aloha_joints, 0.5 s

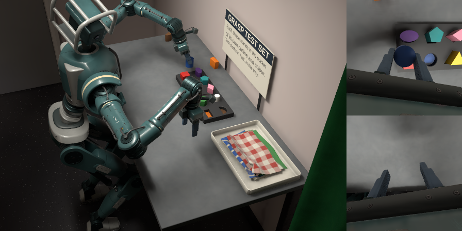R joints 97 88 -72 110 101 -113 15, 336 -438 165, -1 2 -100, 17 -99 -2, 65. L joints 107 30 -100 95 88 -73 53, 541 91 117, 35 -9 -93, -23 -97 1, 41. Torso joints 266. Base. Camera -117 -1516 1247, 25 71 -66, 94 -33 0
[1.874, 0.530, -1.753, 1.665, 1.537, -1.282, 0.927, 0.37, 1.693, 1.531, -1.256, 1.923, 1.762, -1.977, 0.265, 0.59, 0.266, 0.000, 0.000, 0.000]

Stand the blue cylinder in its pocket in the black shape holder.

[1.851, 0.325, -1.746, 1.646, 1.529, -1.243, 0.984, 0.28, 1.694, 1.530, -1.255, 1.922, 1.763, -1.979, 0.266, 0.59, 0.265, 0.000, 0.000, 0.000]
